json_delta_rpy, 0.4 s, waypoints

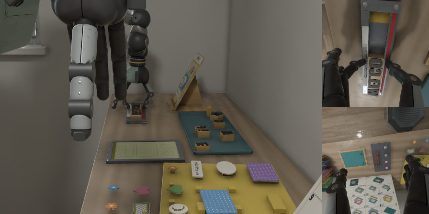R 366 -481 292, 0 0 -100, 0 100 0, 126, tips 0 -75 145, 23 74 147, 0 74 147, -23 74 147. L 360 481 33, -4 0 -100, 100 4 -4, 42, tips 0 31 145, 23 -80 144, 0 -29 147, -23 -80 144. Base. Camera 434 -887 398, 1 96 -26, 100 -1 1

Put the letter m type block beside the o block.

{"right": {"position": {"x": 0.2, "y": -0.8, "z": -0.3}, "rotation": {"roll": 0.1, "pitch": 0.0, "yaw": 0.0}}, "left": {"position": {"x": 0.0, "y": 0.0, "z": 10.0}, "rotation": {"roll": 0.0, "pitch": 0.4, "yaw": -0.5}, "grip": 0.37, "thumb": {"thumb_x": 0.0, "thumb_y": 1.5, "thumb_z": 0.0}, "index": {"index_x": 0.0, "index_y": -14.2, "index_z": -8.5}, "middle": {"middle_x": 0.0, "middle_y": -2.3, "middle_z": -1.0}, "ring": {"ring_x": 0.0, "ring_y": -15.6, "ring_z": -9.3}}, "base": {"forward": 0.0, "left": 0.1, "turn_left": 0.0}}
